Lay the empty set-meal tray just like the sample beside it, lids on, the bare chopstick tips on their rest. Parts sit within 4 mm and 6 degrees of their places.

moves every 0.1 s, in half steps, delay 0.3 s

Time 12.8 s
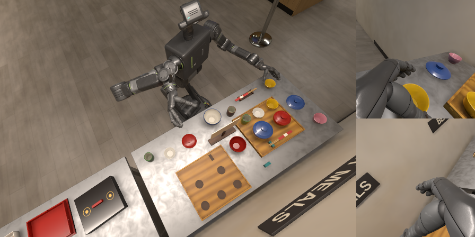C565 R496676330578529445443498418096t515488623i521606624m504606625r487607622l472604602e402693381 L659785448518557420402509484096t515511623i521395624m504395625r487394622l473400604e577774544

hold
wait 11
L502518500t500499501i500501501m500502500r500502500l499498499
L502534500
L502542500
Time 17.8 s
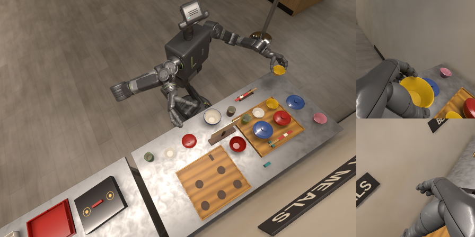C565 R496676330578529445443498418096t515488623i521606624m504606625r487607622l472604602e402693381 L659753448518557420402509484074t515498625i521412626m504405625r487411622l473410608e591764545

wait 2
B501497496
B502492488
R500500496502500500500 B503486478
B504480468
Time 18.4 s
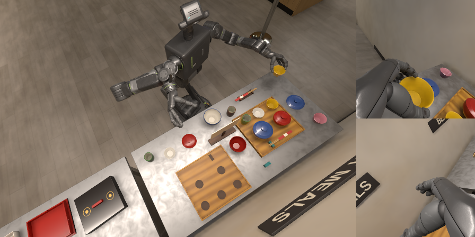C565 R496676330578529445443498418096t515488623i521606624m504606625r487607622l472604602e401693381 L659753448518557420402509484074t515498625i521413626m504405625r488411622l473411609e592764544

B505475460
B506470452
B507465445
B507460437
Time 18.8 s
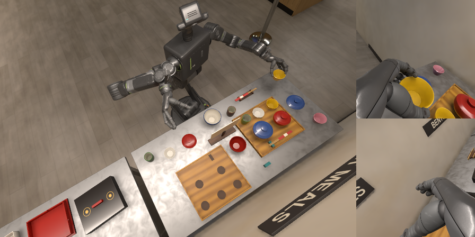C565 R480675325573530438436498423096t515488623i521606624m504606625r487607622l472604602e390693383 L653753428511557419401509493074t515498625i521413626m504405625r488411622l473411609e594764530

B507455430
B508452425
B509450421
B509448418
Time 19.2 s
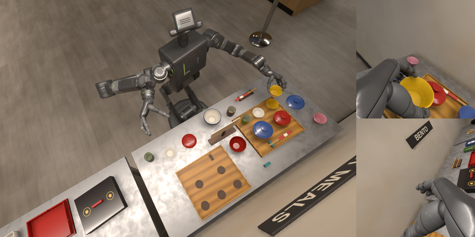C565 R447675317561530427424498435096t515488623i521606624m504606625r487607622l472604602e368693390 L635753389497557418401509510074t515498625i521413626m504405625r488411622l473411609e594764500

B508446416
B508444414
B508444412
B509445414
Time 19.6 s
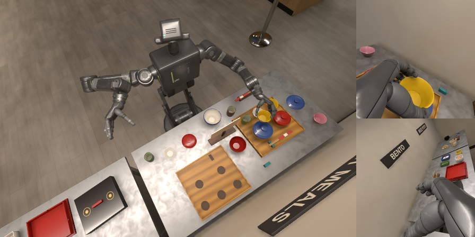C565 R401676316543530415411498455096t515488623i521606624m504606625r487607622l472604602e341693405 L601753343478557421406509532074t515498625i521413626m504405625r488411622l473411609e586764460

B509446415
B509447417
B508451421
B508453426
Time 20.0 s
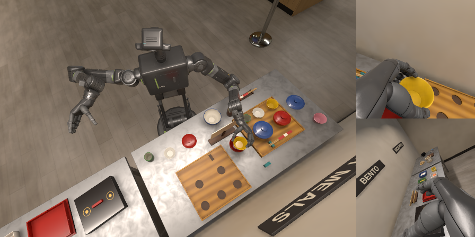C565 R352676327520530407402498478096t515488623i521606624m504606625r487607622l472604602e317693428 L552753303459557429417509555074t515498625i521413626m504405625r488411622l473411609e568764421

B507456430
B507459436
B506464443
B506469452
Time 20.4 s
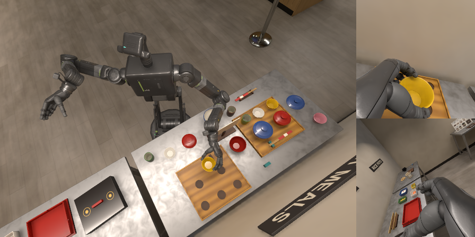C565 R318676343502530405400498497096t515488623i521606624m504606625r487607622l472604602e301693452 L510753282447557438429509570074t515498625i521413626m504405625r488411622l473411609e545764391

B505474460
B505480467
B503486476
B502491486
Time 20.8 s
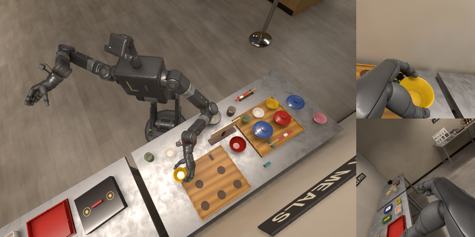C565 R292676362487530405401498513096t515488623i521606624m504606625r487607622l472604602e293693470 L472753271438557447441510580074t515498625i521413626m504405625r488411622l473411609e525764374

hold
hold
hold
hold
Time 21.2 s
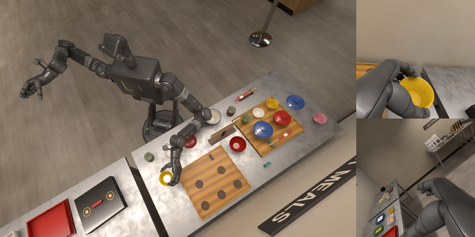C565 R283676370482530406402498519096t515488623i521606624m504606625r487607622l472604602e291693476 L458753268434557451445509583074t515498625i521413626m504405625r488411622l473411609e519764370

hold
L517508487500494500500
L535516473500488500500
L560528458500480500500
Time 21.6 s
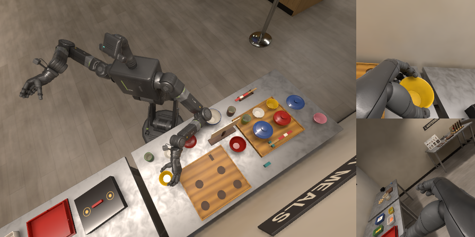C565 R284676369482530406402498519096t515488623i521606624m504606625r487607622l472604602e291693476 L459753268434557451445509583074t515498625i521413626m504405625r488411622l473411609e519764370

L574534449500476500500
L584540441500472500500
L584538441500472500500e484510491
L584540441500472500500e482508487
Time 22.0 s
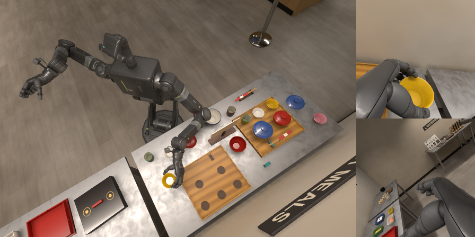C565 R284676369482530406402498519096t515488623i521606624m504606625r487607622l472604602e291693476 L467757263439557445438510578074t515498625i521413626m504405625r488411622l473411609e517765370

L582540441500470500500e477508481
L582538439498470500500e471508477
L582538441498472500500
L582538441500472498500
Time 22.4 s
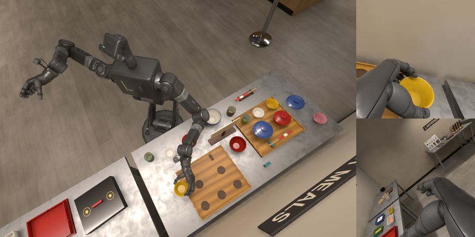C565 R284676369482530406402498519096t515488623i521606624m504606625r487607622l472604602e291693476 L486766249452557433423509563074t515498625i521413626m504405625r488411622l473411609e514767368

L582540441500472498500
L574548445500474500500
L566560453500476500500
L547558466500482500500
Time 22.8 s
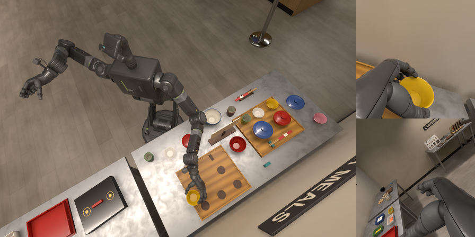C565 R284676369482530406402498519096t515488623i521606624m504606625r487607622l472604602e291693476 L501772239464557426414510550074t515498625i521413626m504405625r488411622l473411609e508768362

L529546477500488500500
L512524488
hold
hold
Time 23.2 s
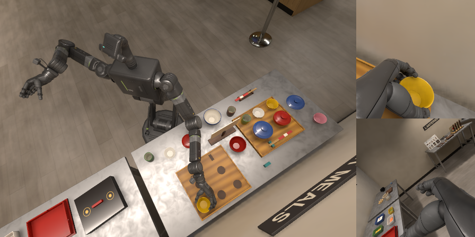C565 R284676369482530406402498519096t515488623i521606624m504606625r487607622l472604602e291693476 L513783230474557422408510537074t515498625i521413626m504405625r488411622l473411609e501768355

hold
hold
hold
L502498502
